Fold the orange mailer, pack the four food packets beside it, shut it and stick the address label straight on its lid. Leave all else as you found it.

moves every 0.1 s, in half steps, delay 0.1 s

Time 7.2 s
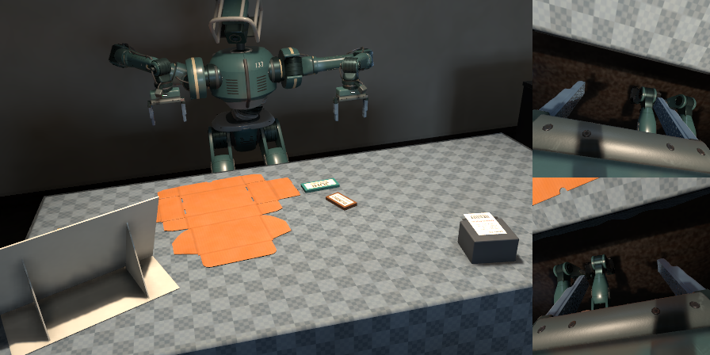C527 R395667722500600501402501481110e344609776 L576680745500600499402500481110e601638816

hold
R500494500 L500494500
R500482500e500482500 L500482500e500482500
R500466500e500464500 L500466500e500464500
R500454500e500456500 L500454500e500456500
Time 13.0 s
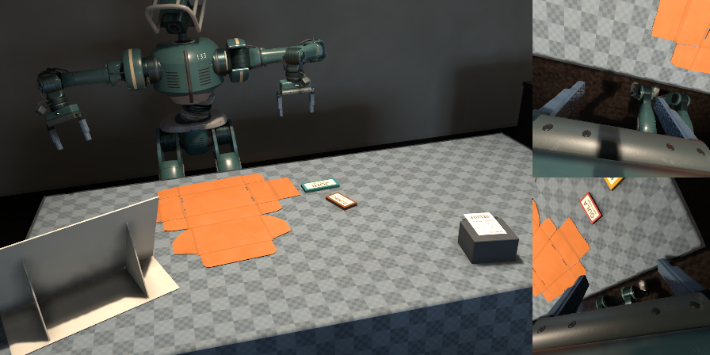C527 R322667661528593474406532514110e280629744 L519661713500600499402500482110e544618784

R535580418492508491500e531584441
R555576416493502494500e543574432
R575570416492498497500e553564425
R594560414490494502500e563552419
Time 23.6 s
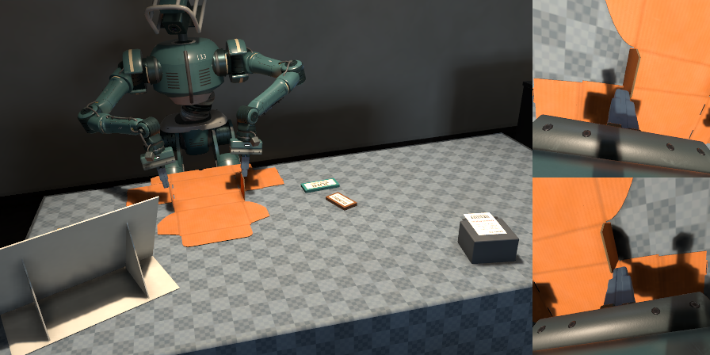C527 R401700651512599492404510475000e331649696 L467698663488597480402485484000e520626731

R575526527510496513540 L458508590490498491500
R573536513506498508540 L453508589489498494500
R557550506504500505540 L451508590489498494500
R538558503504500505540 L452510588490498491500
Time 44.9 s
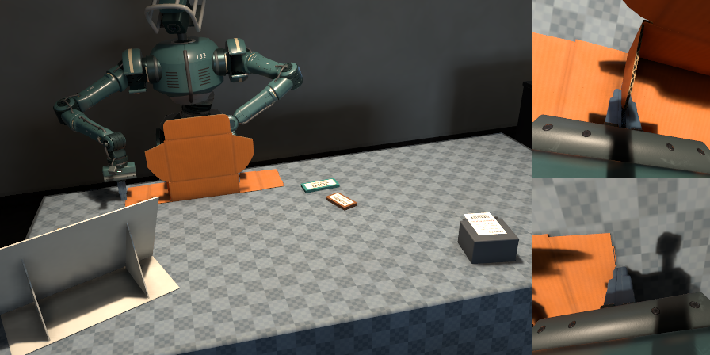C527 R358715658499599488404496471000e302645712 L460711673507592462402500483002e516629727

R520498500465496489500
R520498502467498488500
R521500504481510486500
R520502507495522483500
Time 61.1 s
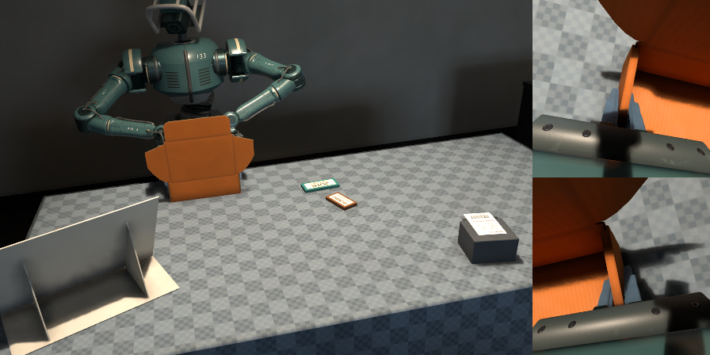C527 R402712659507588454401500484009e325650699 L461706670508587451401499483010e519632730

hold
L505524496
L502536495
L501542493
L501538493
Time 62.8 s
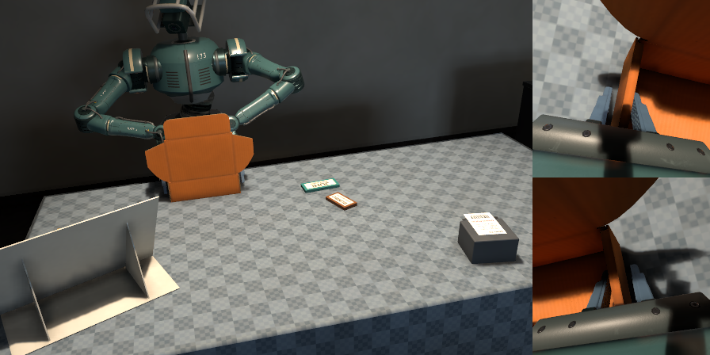C527 R402712659509589454401501483035e325650699 L461710670507588453401499483036e518634729

hold
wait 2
R500524496 L505524491
R498500501e499494498 L503500497
R498488501 L503488497
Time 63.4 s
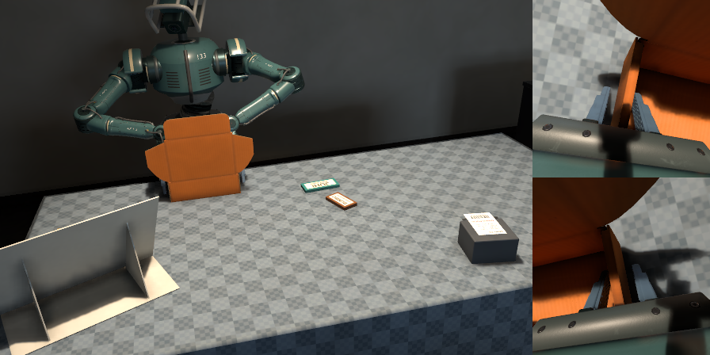C527 R402712659508589455401501483035e324650699 L461710670508589454401500483036e518633729

R501488502 L501488497
R500492500
hold
hold
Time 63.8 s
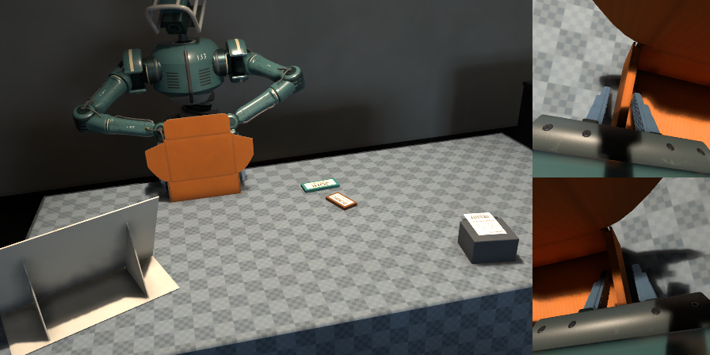C527 R402710659508588453401500483035e324649699 L461708670508587452401500483036e518633729

L500500500
hold
R501502502 L501500502
hold
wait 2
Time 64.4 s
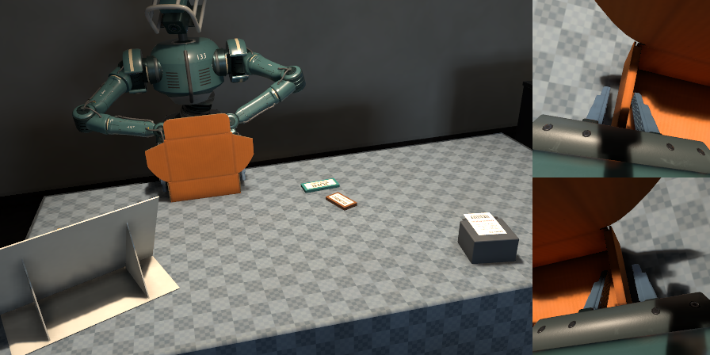C527 R402710659508588453401500483035e324649699 L461708670508587452401500483036e519633730

R497484508 L499484507
R496464517 L496464517
R498444525 L495444524
R497434529 L497434528
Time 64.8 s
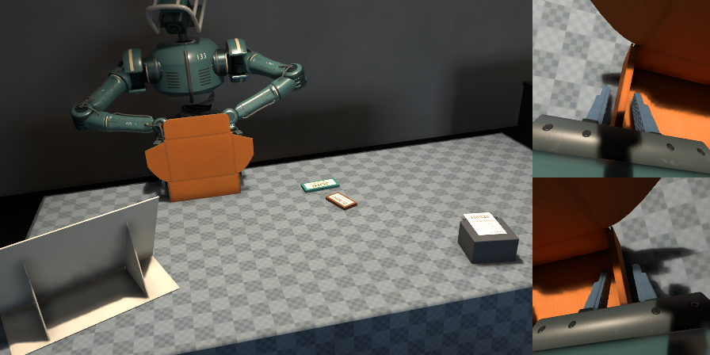C527 R401703663508588452401500483035e322646699 L460701673508587452401500483036e521629731

R494426533e490466496 L496426532
R486430534500500500540e482462499 L500430537501496502540
R452458529503500501500 L531458548505478507540
R413492520508500503500 L567490554509458511540
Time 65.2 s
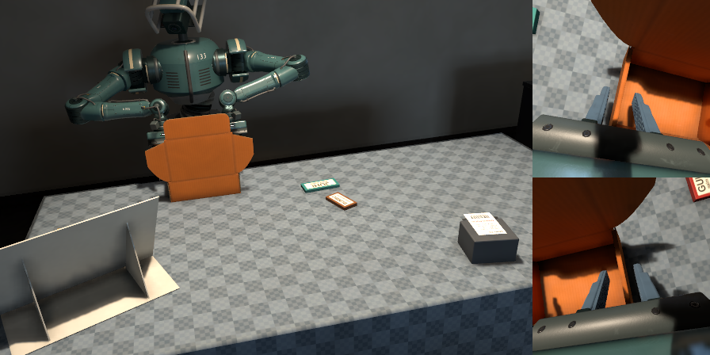C527 R396689669508588453401500483049e316639700 L463687682509588454403498476046e526622736

R396506496510498502500 L585506553511448515538e552500567
R399508471509498501500 L593508545511446515500e550500572
R415506443510498502500 L597508519513446514500e542504567
R428506422510498502500 L602508494513446514500e529504553
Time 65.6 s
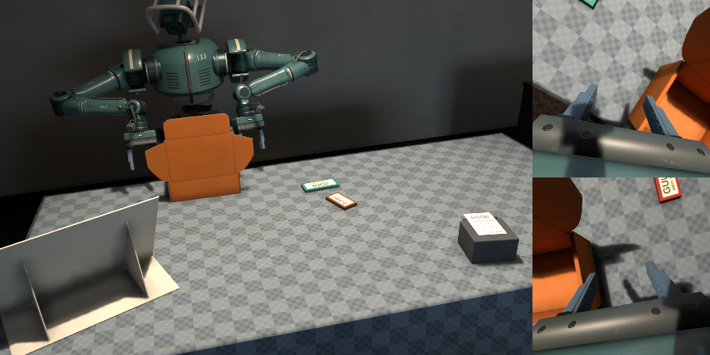C527 R375690664507591459402500482075e300636711 L482688691515593466420491440082e536623751

R439504407510500502500 L601508472511448515500e518502538
R448502403509500501500 L598506459511448515500e507502517
R453504400509498501500 L594506449511446515500e500502500
R455506400508498503500 L589506445510448513500e490500482
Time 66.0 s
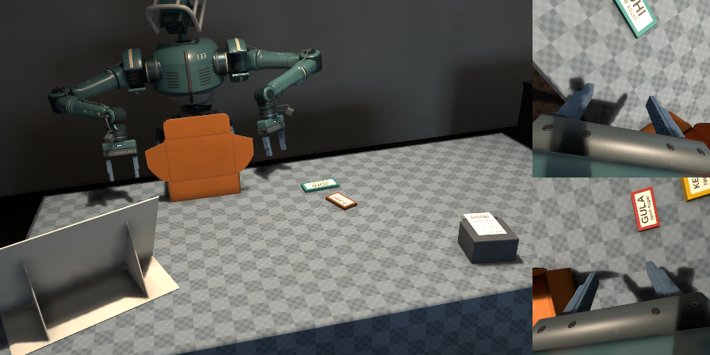C527 R363691642507594467402501481075e302634710 L504689683514597480452489413084e538623756

R457508399508500503500 L587506444510448513500
R459514402508500503500 L586506442510448513500
R466534421507498501500 L583508441510450513500
R477554440507498501500 L581514444510450513500
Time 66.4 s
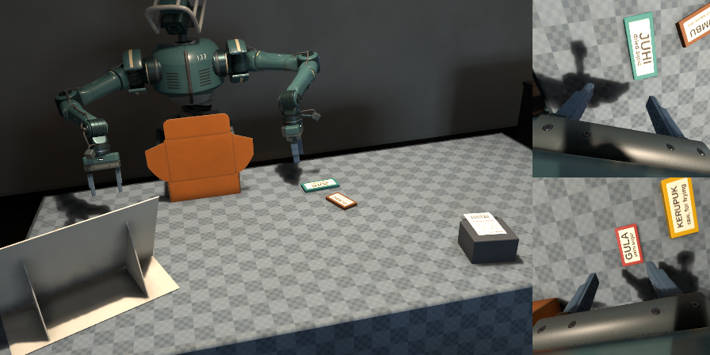C527 R355693623506596472402500480075e310635703 L521690672509599491486492401084e536624751

R487544469 L567536454510450513500
R495518489501500502500 L554556464509450511500
L531542480505468507500
R503500501 L510516493501488502500
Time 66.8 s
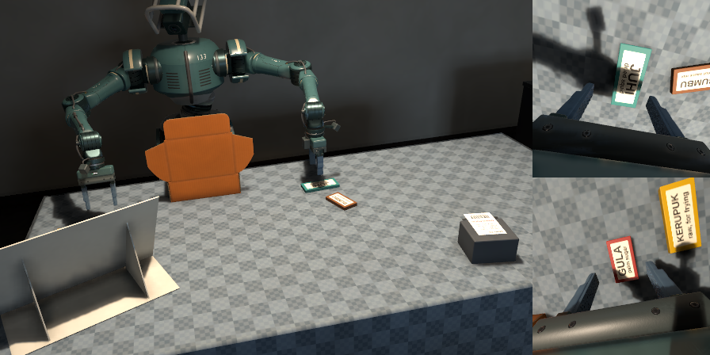C527 R353700617506597475402500480075e317638699 L534699662500600501524501403084e526630736

hold
hold
R501538487500502500500 L506538493500498500500
R501572478500504500500e539524485 L510572487500496500500
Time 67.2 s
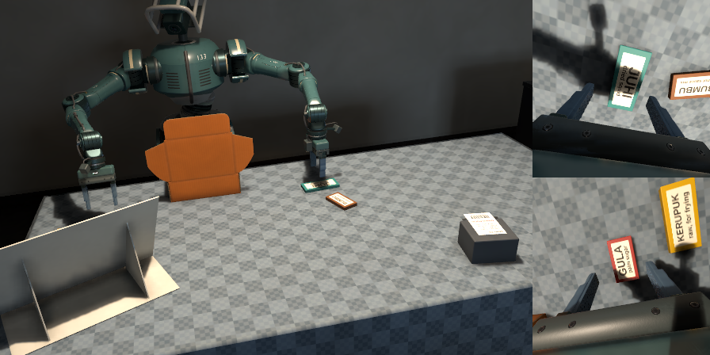C527 R353703617505597475402500480075e319640698 L535701662500600500525500403084e524632735

R502572484 L506572489
R499546494500502500470 L502546495499500498469
R498528501 L501526502
R500520500 L500518500
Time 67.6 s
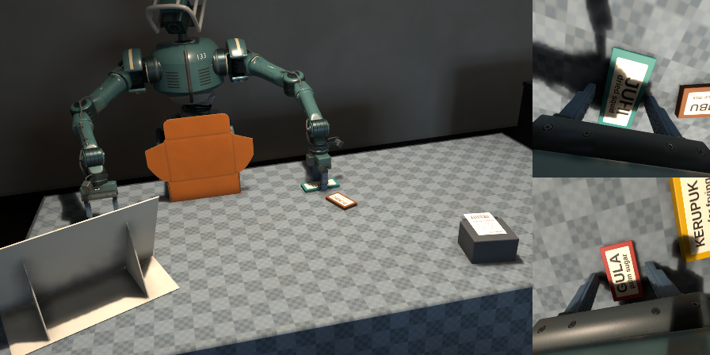C527 R353714614505597475402500482069e324643697 L535713661500600500526500404074e520638732

L500510500
hold
hold
hold
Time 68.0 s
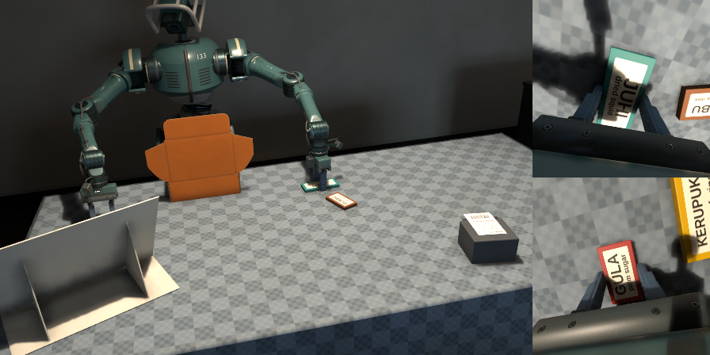C527 R352715614504597475402500482049e325644697 L536713660500600499526499404057e519639731

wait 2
R503490507 L494494501
R501474513 L488476498
R495446515 L486448497
R498428520 L480428500500504500500
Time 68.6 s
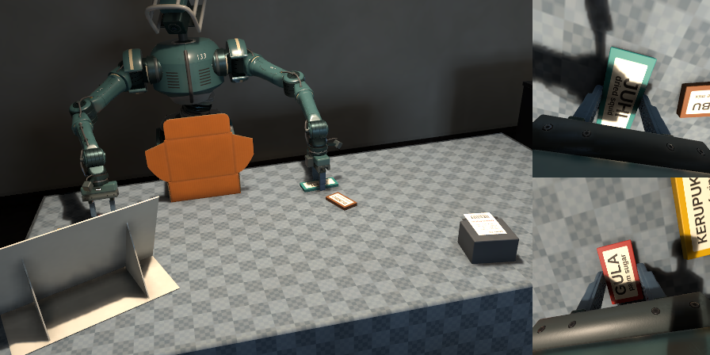C527 R353713616505597475402500482049e322643698 L534712660500600500526500404057e520637732

R512424538 L469424513501522502500
R527428558 L452430531501544502500
R540448585500500500500e448474531 L432448550501554502500
R548472603e454482530 L416470562501554502500
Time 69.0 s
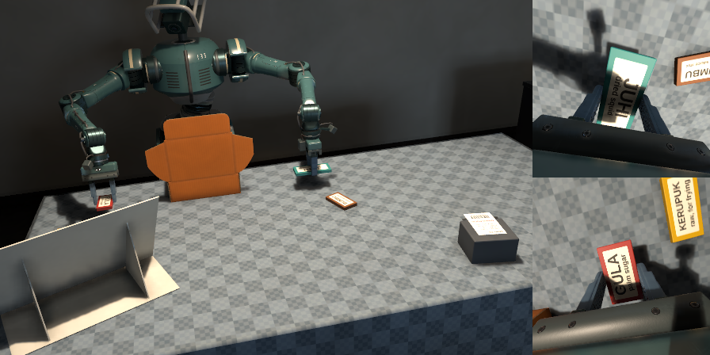C527 R356695626505597474402500482049e310635703 L526695664500600500504500400057e529627741

R554486612e462492529 L407484568501554502500
R556490611e473496523 L406488570501556502500
R560492609e484498513 L405490569501556502500
R564490605e500498500 L403490563501556502500
